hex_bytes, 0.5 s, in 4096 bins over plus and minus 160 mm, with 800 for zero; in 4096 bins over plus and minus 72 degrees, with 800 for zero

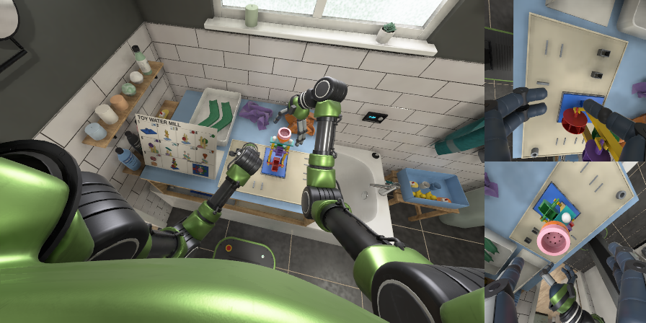R 188 603 472, -17 97 -17, 58 -4 -81, 126, tips 0 -72 145, 12 72 147, -12 71 147. L 31 754 403, 1 98 18, 12 -18 98, 48, tips 0 33 130, 12 -32 131, -12 -32 131. Base. Camera 929, 0 88 48, 100 0 0

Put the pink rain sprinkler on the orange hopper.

600AE07308008008000008007F28028008008008008008008008008008008008009FD800800800800800800800800800800800800
